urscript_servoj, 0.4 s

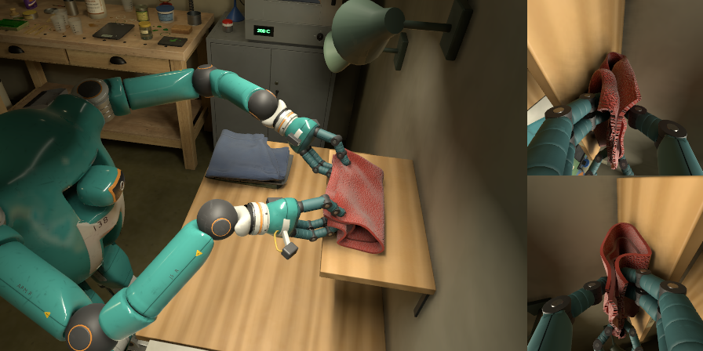R joints 71 34 -24 86 35 -52 -152, 716 -82 1223, 89 41 -20, -21 -1 -98, 9, tips 0 -13 144, 12 14 146, -12 13 145. L joints 89 51 -59 83 52 -40 -132, 720 86 1219, 86 -40 -30, 33 -1 95, 9, tips 0 13 145, 12 -13 146, -12 -13 146. Torso joints 486. Base. Camera 662 -616 1783, -13 74 -66, 98 19 3
servoj([1.2365, 0.5996, -0.4267, 1.4996, 0.6088, -0.9005, -2.6558]) # right
rq_move(236) # right
set_thumb([0.000, -0.013, 0.144]) # right
set_index([0.012, 0.014, 0.146]) # right
set_middle([-0.012, 0.013, 0.145]) # right
servoj([1.5615, 0.8949, -1.0213, 1.4451, 0.8989, -0.6978, -2.2988]) # left
rq_move(236) # left
set_thumb([0.000, 0.013, 0.145]) # left
set_index([0.012, -0.013, 0.146]) # left
set_middle([-0.012, -0.013, 0.146]) # left
set_torso([0.486])
set_base([0.000, 0.000, 0.0000])

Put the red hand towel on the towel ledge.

servoj([1.1753, 0.6141, -0.4258, 1.6020, 0.5686, -0.9267, -2.6083]) # right
rq_move(255) # right
set_thumb([0.000, -0.003, 0.140]) # right
set_index([0.012, 0.006, 0.143]) # right
set_middle([-0.012, 0.006, 0.143]) # right
servoj([1.5084, 0.9280, -1.0033, 1.5541, 0.8115, -0.7192, -2.2082]) # left
rq_move(255) # left
set_thumb([0.000, 0.002, 0.140]) # left
set_index([0.012, -0.004, 0.143]) # left
set_middle([-0.012, -0.004, 0.143]) # left
